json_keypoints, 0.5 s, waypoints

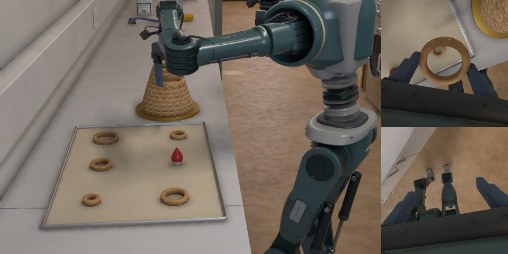R 314 -161 222, 0 0 -100, 0 -100 0, 110. L 427 270 182, 0 1 -100, -9 -100 -1, 85. Base. Camera -583 1612 689, 53 -76 -37, -82 -57 -1
{"right": {"points": [313.7, -160.5, 341.6, 313.7, -95.5, 221.5, 313.7, -225.5, 221.6]}, "left": {"points": [427.0, 268.5, 302.5, 422.0, 217.4, 182.0, 431.5, 321.6, 182.9]}, "base": [0.0, 0.0, 0.000]}

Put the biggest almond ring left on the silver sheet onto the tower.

{"right": {"points": [313.7, -160.6, 341.6, 313.7, -95.6, 221.6, 313.7, -225.6, 221.5]}, "left": {"points": [538.9, 133.9, 323.6, 535.8, 82.8, 203.4, 543.2, 185.5, 203.7]}, "base": [-0.2, 0.0, 0.000]}
